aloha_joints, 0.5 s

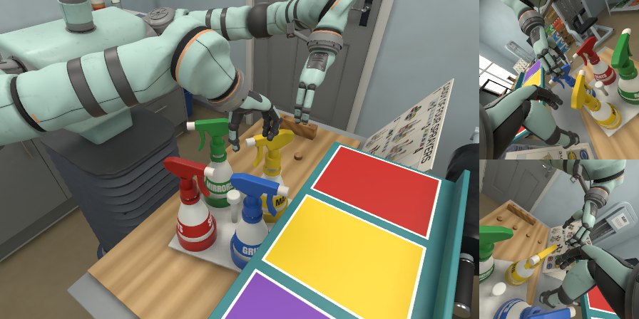R joints 105 49 -72 78 132 -74 5, 572 -33 297, 1 0 -100, 40 92 0, 54, tips 13 6 104, 20 73 106, 5 73 105. L joints 95 47 -54 63 137 -96 -7, 605 112 296, 0 0 -100, -27 96 0, 56, tips 13 -5 105, 20 -73 105, 5 -73 105. Torso joints 230. Base. Camera 793 -382 607, -44 61 -66, 82 57 -2
[1.658, 0.816, -0.942, 1.103, 2.389, -1.671, -0.120, 0.69, 0.013, -0.005, 0.105, 0.020, -0.073, 0.105, 0.005, -0.073, 0.105, 1.841, 0.851, -1.265, 1.358, 2.312, -1.289, 0.095, 0.67, 0.013, 0.006, 0.104, 0.020, 0.073, 0.106, 0.005, 0.073, 0.105, 0.230, 0.000, 0.000, 0.000]

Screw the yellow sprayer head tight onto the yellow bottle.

[1.666, 0.806, -0.947, 1.101, 2.383, -1.669, -0.112, 0.69, 0.013, -0.005, 0.104, 0.020, -0.073, 0.105, 0.005, -0.073, 0.105, 1.833, 0.865, -1.260, 1.367, 2.316, -1.288, 0.088, 0.67, 0.013, 0.006, 0.104, 0.020, 0.073, 0.106, 0.005, 0.074, 0.105, 0.230, 0.000, 0.080, 0.000]
